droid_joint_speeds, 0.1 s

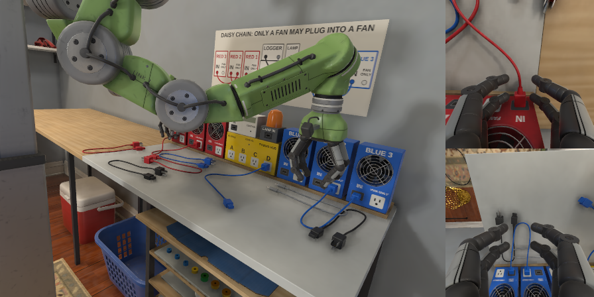R joints 44 -25 78 65 121 152 -15, 371 -455 153, 9 0 -100, 0 100 0, 37, tips 18 -26 146, 18 27 146, -18 26 147, -18 -26 146. L joints 19 32 19 47 139 120 31, 605 374 51, 1 0 -100, 0 100 0, 36, tips 18 26 147, 18 -26 147, -18 -26 147, -18 26 147. Torso joints 746. Base. Camera -190 -640 344, 75 62 -26, 65 -75 9

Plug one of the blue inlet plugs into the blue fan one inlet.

[0.00, 0.00, 0.00, 0.00, 0.00, 0.00, 0.00, 0.71, 0.000, 0.000, 0.000, 0.000, 0.000, 0.000, 0.000, 0.000, 0.000, 0.000, 0.000, 0.000, -0.01, -0.03, 0.05, 0.02, -0.04, 0.07, -0.03, 0.73, 0.000, 0.000, 0.000, 0.000, 0.000, 0.000, 0.000, 0.000, 0.000, 0.000, 0.000, 0.000, 0.000, 0.000, 0.000, 0.00]
